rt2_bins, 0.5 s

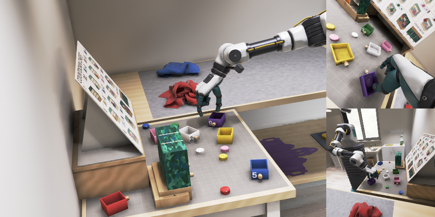R 425 -590 59, 0 0 -100, 100 5 0, 35, tips 15 13 125, 15 81 125, 7 44 74, -10 40 66, -22 39 60. Base. Camera 1033 877 772, -26 -88 -40, -94 33 -11

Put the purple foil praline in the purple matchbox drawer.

0 136 127 128 129 128 113 131 128 123 128 128 132 128 128 128 128 128 128 128 128 128 128 128 128 128
